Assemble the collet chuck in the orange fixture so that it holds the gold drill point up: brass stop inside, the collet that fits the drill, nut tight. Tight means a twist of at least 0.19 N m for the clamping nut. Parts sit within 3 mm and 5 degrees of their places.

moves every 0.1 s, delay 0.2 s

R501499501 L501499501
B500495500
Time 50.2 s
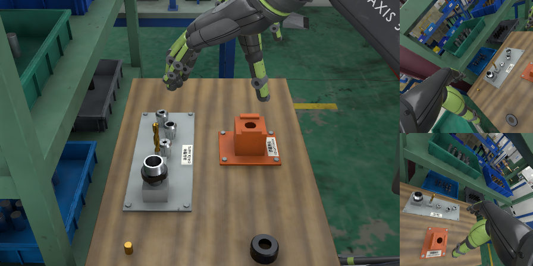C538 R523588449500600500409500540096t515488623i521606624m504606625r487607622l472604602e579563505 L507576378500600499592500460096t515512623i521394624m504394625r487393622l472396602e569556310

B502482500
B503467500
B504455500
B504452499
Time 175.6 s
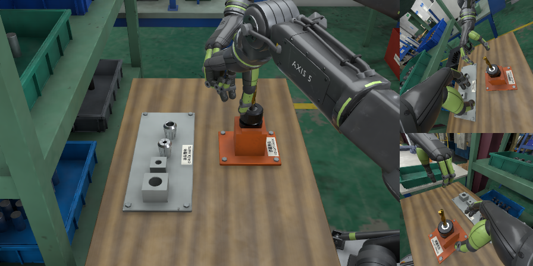C538 R520624463529586459418501443075t515502624i524592625m506592625r490540566l478539559e584592543 L517611421500600500545500411034t515478624i523429625m506429625r490460566l479461559e561573333

R513505486
R507502493
hold
hold
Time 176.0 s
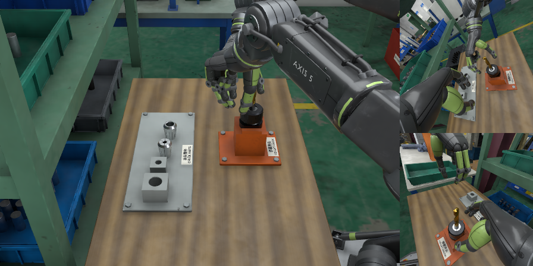C538 R525629454529587460419500441075t515502624i524592625m506592625r490540566l478539559e583593543 L517611421500600500545500411034t515478624i523429625m506429625r490460566l479461559e562573333

hold
R503501498
R506504495t500502500i500499500
R507509493t500501500m500498500
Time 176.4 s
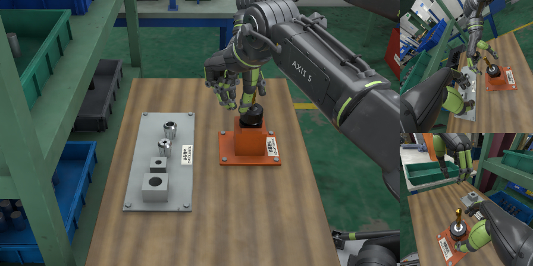C538 R526630453529587460419500441075t515502624i524592625m506592625r490540566l478539559e583593542 L517611421500600500545500411034t515478624i523429625m506429625r490460566l479461559e561573333

R506513494t500502500m500499500
R504513497t500506501i500497501m500497500r500500499
R503509499t500501500i500499500m501500500r499500500
R502504500i500499500m500498500r499500500
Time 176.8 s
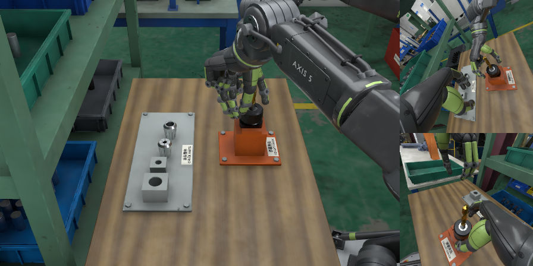C538 R528634451529587460419500441073t515503624i524591625m506591625r490540566l478539559e583594542 L517611421500600500545500411034t515478624i523429625m506429625r490460566l479461559e561573333

R501501501t500498500m500499500r500500501
hold
Rt500506500i500494500m500494500
Rt500511500i500488500m500488500
Rt500511500i500488500m500488500
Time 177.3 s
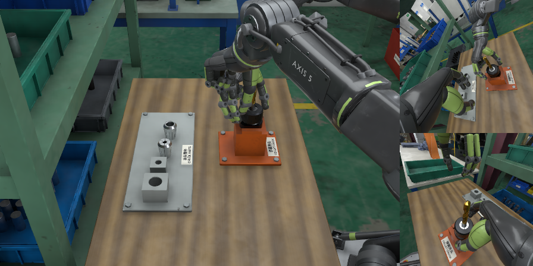C538 R528636450529587460419500441071t515504625i524590625m506589625r490540566l478539560e583596542 L517611421500600500545500411034t515478624i523429625m506429625r490460566l479461559e561573333

Rt500511500i500488500m500488500
Rt500510500i500488500m500488500
Rt500497500
Rt501510498i499495499m500495498r500500498l501500499
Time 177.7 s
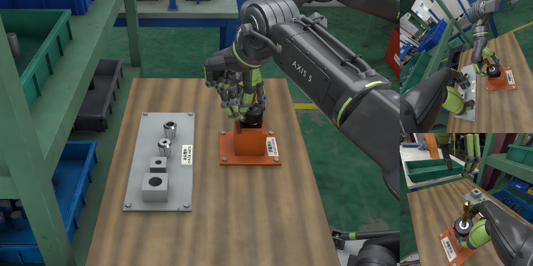C538 R528636450529587460419500441046t515515625i524577626m506576626r490540566l478539560e583596542 L517611421500600500545500411034t515478624i523429625m506429625r490460566l479461559e561573333

Rt502525494i498490497m499490495r500500497l501500497
Rt503537490i498486496m499487494
Rt503534491m499486495r500500497l501500497
Rt503535490i498481495m500482494r500500497l501501497
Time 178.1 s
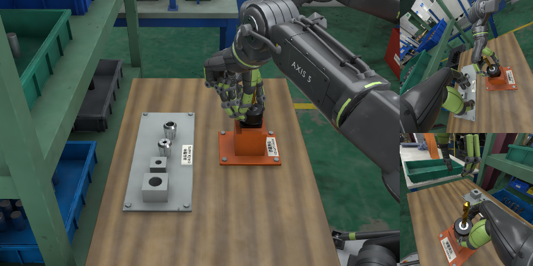C538 R528637450529587460419500441043t515516624i524574626m506574625r490540565l479539558e583596542 L517611420500600500545500411034t515478624i523429625m506429625r490460566l479461559e561573333

Rt503534490i498480495r500500497
Rr500500497l500500498
Rr500500497l500500498
hold
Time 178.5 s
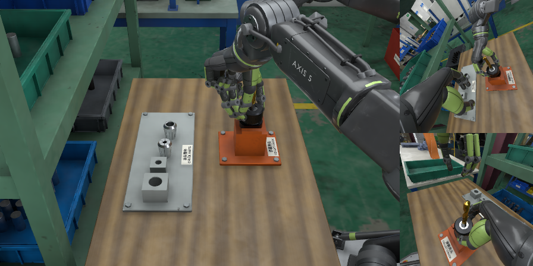C538 R528637451529587460419500441042t515517624i524574625m506573625r490540561l479540554e583596542 L517611421500600500545500411034t515478624i523429625m506429625r490460566l479461559e561573333

hold
Rr500501498l500501499
hold
R502498500
Rr499501499l500501499
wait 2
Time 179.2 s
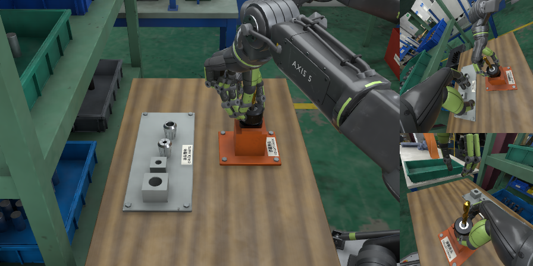C538 R528637450529587460419500441042t515517624i524574625m506573625r490541557l478541552e583596542 L517611421500600500545500411034t515478624i523429625m506429625r490460566l479461559e561573333

R502498500500501500500r500502499
R503498500500503500500
R503498501500505500500
R503498501500505500500
R502499501499504500500
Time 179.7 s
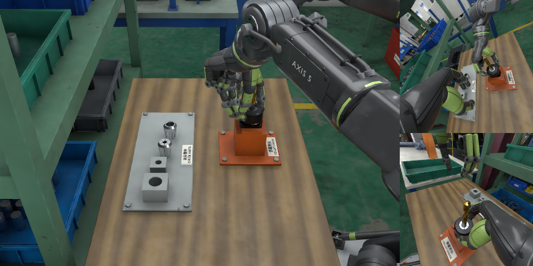C538 R528636450528587459417500444042t514517624i524574625m506574625r490543556l478542551e583595543 L517611421500600500545500411034t515478624i523429625m506429625r490460566l479461559e561573333

R502499501499504500500
R502499501500505500500
R502499501500505500500
R502499501500505500500
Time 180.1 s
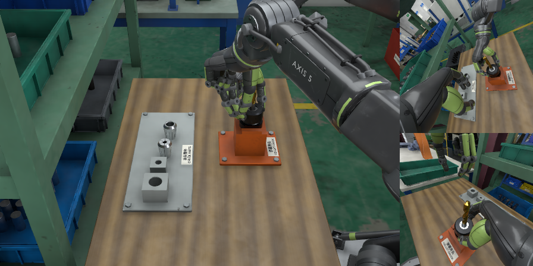C538 R528636450526587457414500449041t513518624i524574625m506574625r490543556l478542551e584593544 L517611421500600500545500411034t515478624i523429625m506429625r490460566l479461559e561573333

R503499501500505500500
R502499501500505501500t507534490
R502499501500505501500
R502499501500505500500t509534490
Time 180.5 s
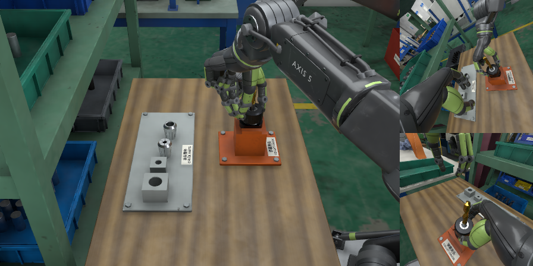C538 R528636450523587456411501455041t511518624i524574625m506574625r490543556l478542551e585590544 L517611421500600500545500411034t515478624i523429625m506429625r490460566l479461559e561573333

R502499501500505500500
hold
R502499500t511533490i497480495
hold
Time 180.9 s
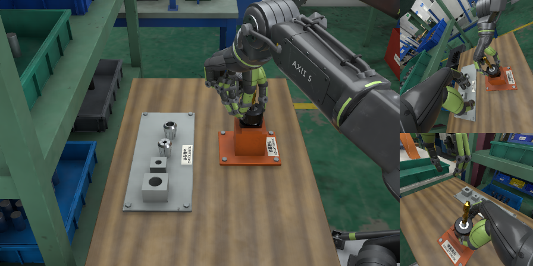C538 R528636451520587455408501461040t511519624i525574626m506574625r490543556l478542551e586587544 L517611421500600500545500411034t515478624i523429625m506429625r490460566l479461559e561573333

hold
Rt506517497i498490498m500490497
Rt499500500i500499500m500499500
Rt500498500i500502500m500502500
Rt500496500i500504500m500504500
Rt502491500i500510500m500510500r500499502l500499501
Rt503483500i499517499m500519499r500497503l501497503
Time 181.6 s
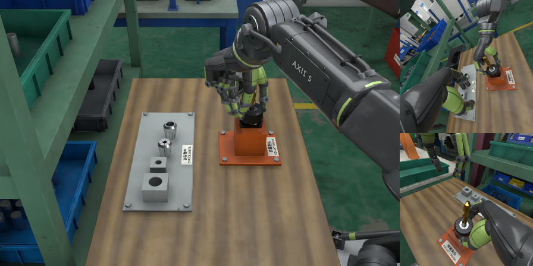C538 R528636451520587454408500461045t510516624i525576626m506576626r490543556l478542551e586587544 L517611421500600500545500411034t515478624i523429625m506429625r490460566l479461559e561573333

Rt503488500i499512499m500513499r500498506l501498505
Rr500499504
Rt502500500m500499500l500500502
Rr500500502l500500502
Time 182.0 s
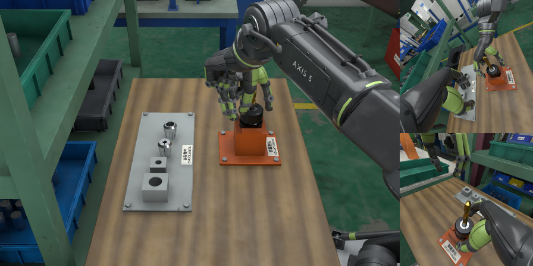C538 R529636450519587454408500461075t514502624i524591625m506593625r490540560l479539555e586586544 L517611421500600500545500411034t515478624i523429625m506429625r490460566l479461559e561573333

Ri500500501r500500502
Rr500500502
R501497503r500500502l500500502
R499493506r500500502
R496486512r500500502
R493479519l501500501
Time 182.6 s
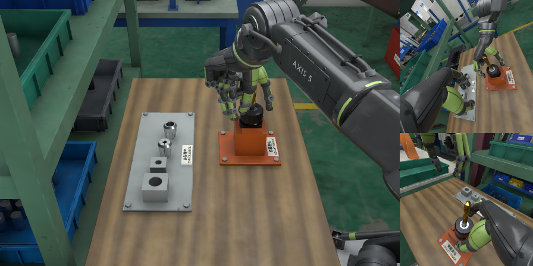C538 R528636451519587454408500461074t515502624i524592626m506591625r490540564l478539558e586586544 L517611421500600500545500411034t515478624i523429625m506429625r490460566l479461559e561573333

R491471525
R490464528
R490463528
R491466524e506491503
